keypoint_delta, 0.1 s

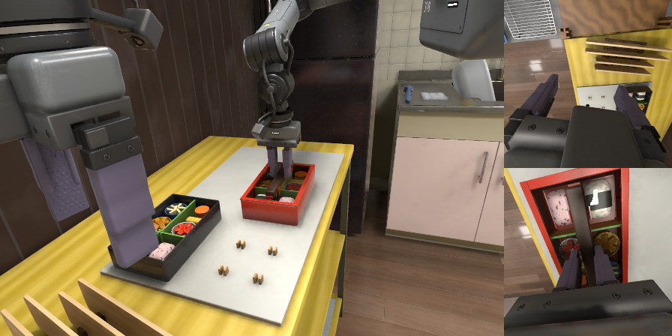R 44 339 714, 0 100 0, -94 0 35, 24. L -131 129 208, 0 100 0, -78 0 62, 94. Base. Camera 1279, -3 41 91, 100 8 0

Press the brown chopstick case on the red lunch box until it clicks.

R500493500 L500500500
